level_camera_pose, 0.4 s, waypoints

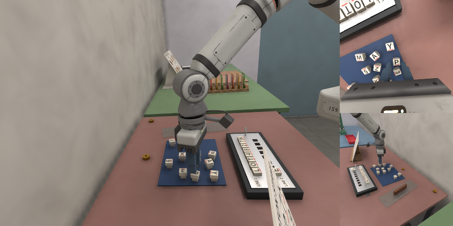R 37 339 456, 0 100 0, -39 0 -92, 28. Base. Camera 397, -3 37 93, 100 9 0
R509585364500600500461500408028 B500500500

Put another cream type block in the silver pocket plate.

R510590364500600500462500408028
